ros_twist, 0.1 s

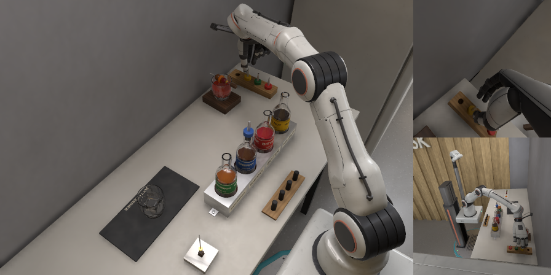R 686 -498 105, 0 0 -100, 18 -98 0, 34, tips 21 39 177, 33 94 178, 9 94 178, -14 57 94, -30 56 85. Base. Camera 118 483 916, 42 -52 -74, -79 -61 -3

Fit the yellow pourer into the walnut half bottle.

twist: {linear: {x: -0.004, y: 0.002, z: -0.011}, angular: {x: 0.00, y: 0.00, z: 0.00}}
gripper: {position: 0.034}
thumb: {thumb_x: 0.000, thumb_y: 0.000, thumb_z: 0.000}
index: {index_x: 0.000, index_y: 0.000, index_z: 0.000}
middle: {middle_x: 0.000, middle_y: 0.000, middle_z: 0.000}
ring: {ring_x: 0.000, ring_y: 0.000, ring_z: 0.000}
little: {little_x: 0.000, little_y: 0.000, little_z: 0.000}
cmd_vel: {linear: {x: 0.000, y: 0.000}, angular: {z: 0.00}}
